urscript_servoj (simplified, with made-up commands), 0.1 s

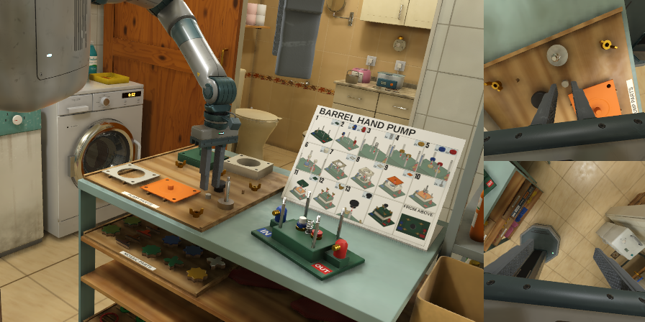R joints 125 58 -98 126 -62 97 -112, 436 -288 496, 0 0 -100, 0 -100 0, 128. L joints 64 86 -110 122 -120 54 2, 321 494 51, 0 0 -100, -70 -71 1, 30. Torso joints 904. Camera 411 -687 530, -1 95 -32, 99 5 11
right: servoj([2.1797, 1.0166, -1.7108, 2.1943, -1.0903, 1.6922, -1.9566])
right: rq_move(0)
left: servoj([1.1202, 1.5055, -1.9226, 2.1345, -2.0978, 0.9351, 0.0357])
left: rq_move(196)
set_torso([0.904])

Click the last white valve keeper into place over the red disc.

right: servoj([2.1805, 1.0175, -1.7105, 2.1957, -1.0898, 1.6923, -1.9558])
left: servoj([1.1126, 1.4983, -1.9260, 2.1272, -2.1078, 0.9259, 0.0434])
